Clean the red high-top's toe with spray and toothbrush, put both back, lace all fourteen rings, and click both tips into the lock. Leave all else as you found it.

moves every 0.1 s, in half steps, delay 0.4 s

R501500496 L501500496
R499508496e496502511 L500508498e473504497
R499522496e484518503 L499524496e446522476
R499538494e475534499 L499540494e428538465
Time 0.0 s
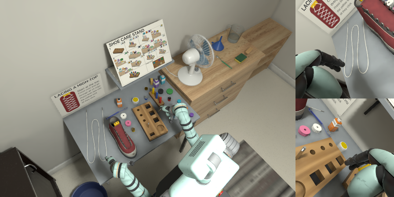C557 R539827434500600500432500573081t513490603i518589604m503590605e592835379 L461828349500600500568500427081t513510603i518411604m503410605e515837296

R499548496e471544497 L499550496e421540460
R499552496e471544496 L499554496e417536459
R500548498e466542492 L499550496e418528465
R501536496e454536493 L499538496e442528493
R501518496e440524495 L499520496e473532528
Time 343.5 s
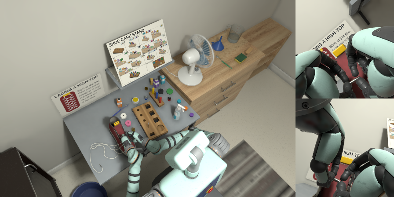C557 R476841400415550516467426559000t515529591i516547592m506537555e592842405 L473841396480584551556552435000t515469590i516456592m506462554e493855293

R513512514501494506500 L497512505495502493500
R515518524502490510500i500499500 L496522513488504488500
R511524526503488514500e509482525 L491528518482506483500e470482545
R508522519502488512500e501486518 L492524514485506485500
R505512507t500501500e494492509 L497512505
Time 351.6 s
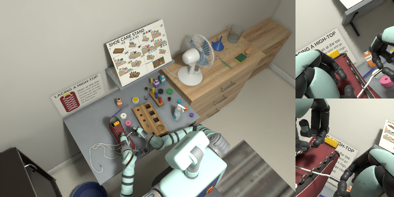C557 R485845412430562535460425552000t515531590i516544591m506537557e598839410 L475840399502580560549551430007t515475590i515447592m505463562e485852288

R505488493515520483500e456500484 L517508523514518479500
R505490493513518483500e457496488 L517508523513516481500
R503494493508512490500 L511506514506508489500
L507504503501502496500
hold
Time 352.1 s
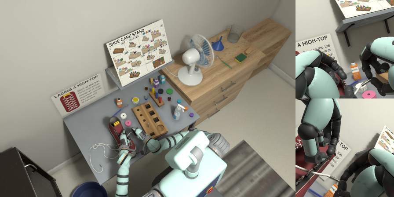C557 R486842411447566553457425551000t515531590i516544591m506537557e591842404 L479840404528569567548550428007t515475590i515447592m505463562e479849286

L506500497
L506502499
L514510508502502500500
L521516516504504497500
L517512513
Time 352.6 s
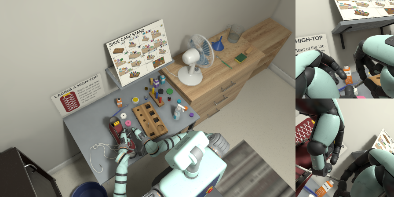C557 R487841411455566560456425550000t515531590i516544591m506537557e586843400 L480840406537563568548550428007t515475590i515447592m505463562e476848287

hold
hold
hold
hold
Lt500497500i500503500
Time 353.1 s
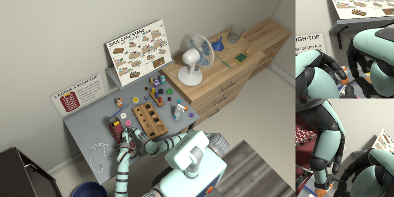C557 R486841411455566560457425550000t515531590i516544591m506537557e586843401 L483843409539562569548550428007t515475590i515447592m505463562e478849289

Lt500495500i501505500
hold
Li501505500
Lt499498500i500505500
Lt500498500i500505500
Lt500497500i500504499
Lt500496500
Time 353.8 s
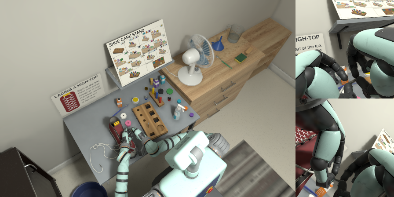C557 R486841411455566560457425550000t515531590i516544591m506537557e586843401 L483843409538562569548550428001t515470591i516451592m505463562e478849289

Lt500500499
Lt501498498i501504498m500500499
Lt501497497i501505497m500500497
hold
Lt500496498m500500497
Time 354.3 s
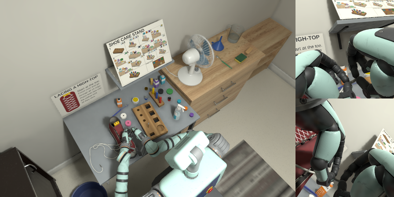C557 R486841411455566560457425550000t515531590i516544591m506537557e586843401 L483843409538562569548550428000t515468591i516455592m505463562e478849289

Rt500501500 Lm500500497
Ri500499500
Rt500499500i500501500
Rt500498500i500502500 Lm500500498
Rt500497500i500503500
